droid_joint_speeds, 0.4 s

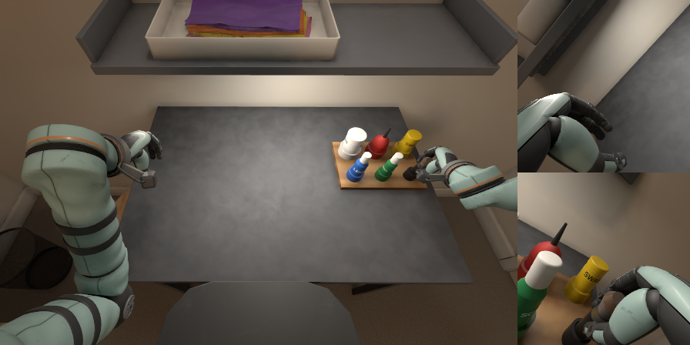R joints 61 88 -100 110 6 -49 148, 478 -440 88, 31 5 -95, 87 -42 26, 16, tips 13 23 104, 19 50 105, 4 53 105. L joints 19 8 0 144 69 -154 75, 396 213 220, 7 0 -100, -100 1 -7, 29, tips 13 -19 104, 18 -60 105, 3 -60 105. Torso joints 253. Base. Head 0 52. Camera 125 -1 625, 52 0 -85, 0 -100 0

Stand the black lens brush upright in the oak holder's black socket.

[0.15, 0.01, -0.07, -0.10, 0.28, 0.29, -0.29, 0.99, 0.000, 0.000, 0.000, 0.000, 0.000, 0.000, 0.000, 0.000, 0.000, 0.00, 0.00, 0.00, 0.00, 0.00, 0.00, 0.00, 0.64, 0.000, 0.000, 0.000, 0.000, 0.000, 0.000, 0.000, 0.000, 0.000, 0.000, 0.000, 0.000, 0.000, 0.00, 0.00]
